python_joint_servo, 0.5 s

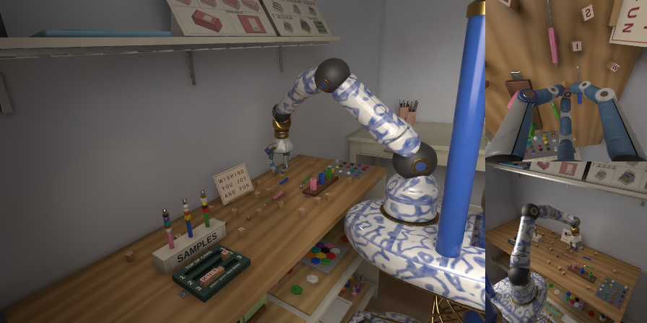R joints -30 38 -49 98 32 53 2, 559 -54 100, 10 -6 -99, 85 -52 11, 14, tips 0 -12 145, 14 8 146, -15 8 146. Torso joints 476. Base. Camera -113 911 546, 64 -70 -32, -75 -65 -9
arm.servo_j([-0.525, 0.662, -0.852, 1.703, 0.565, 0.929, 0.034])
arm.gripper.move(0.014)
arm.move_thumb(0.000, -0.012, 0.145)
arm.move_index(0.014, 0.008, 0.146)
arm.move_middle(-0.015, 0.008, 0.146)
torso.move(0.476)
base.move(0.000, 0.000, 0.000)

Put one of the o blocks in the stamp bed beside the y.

arm.servo_j([-0.522, 0.660, -0.850, 1.701, 0.566, 0.931, 0.029])
arm.gripper.move(0.000)
arm.move_thumb(0.000, -0.007, 0.143)
arm.move_index(0.001, 0.004, 0.140)
arm.move_middle(-0.002, 0.005, 0.140)
base.move(0.004, 0.111, 0.002)
